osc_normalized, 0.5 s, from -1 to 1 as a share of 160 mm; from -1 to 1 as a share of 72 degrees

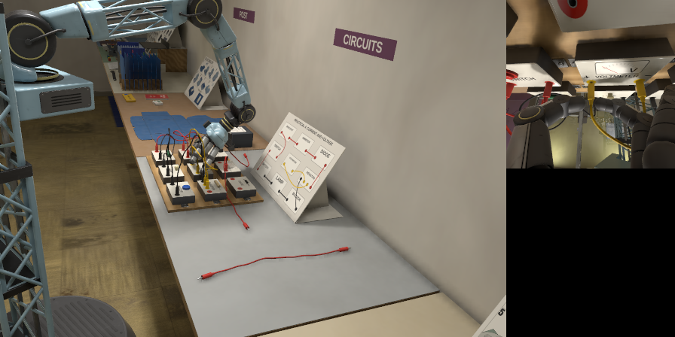R 624 -33 79, -58 41 -71, -59 -81 1, 15, tips 0 -21 159, 30 124 158, 0 17 160, -30 126 156. Base. Camera -431 -1201 712, 72 58 -39, 65 -75 8

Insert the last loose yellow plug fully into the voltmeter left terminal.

[0.000, 0.003, 0.041, 0.000, 0.000, 0.000, 0.83, 0.000, 0.012, -0.005, 0.000, 0.000, 0.000, 0.000, 0.000, 0.000, 0.000, -0.008, 0.002, 0.000, 0.000, 0.000]
